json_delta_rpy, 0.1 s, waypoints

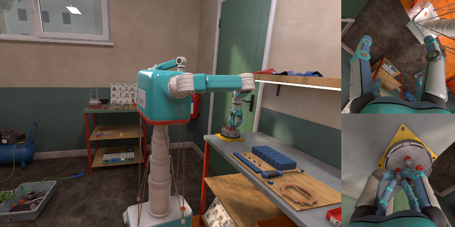R 517 -120 99, 0 0 -100, 28 96 0, 16, tips 0 -14 123, 15 0 123, 0 15 123, -15 0 123. L 299 363 330, 0 0 -100, 0 -100 0, 126, tips 0 73 123, 73 0 123, 0 -73 123, -73 0 123. Base. Camera -366 -1096 482, 36 90 -24, 93 -36 3

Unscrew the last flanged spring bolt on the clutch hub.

{"right": {"position": {"x": 0.0, "y": 0.0, "z": -4.0}, "rotation": {"roll": 0.1, "pitch": 0.0, "yaw": 17.2}, "grip": 0.00, "thumb": {"thumb_x": 0.0, "thumb_y": 10.3, "thumb_z": -5.5}, "index": {"index_x": -13.7, "index_y": 0.0, "index_z": -6.4}, "middle": {"middle_x": 0.0, "middle_y": -13.7, "middle_z": -6.4}, "ring": {"ring_x": 12.6, "ring_y": 0.0, "ring_z": -7.0}}, "left": {"position": {"x": -0.2, "y": 0.1, "z": 0.3}, "rotation": {"roll": 0.1, "pitch": 0.0, "yaw": 0.0}}}
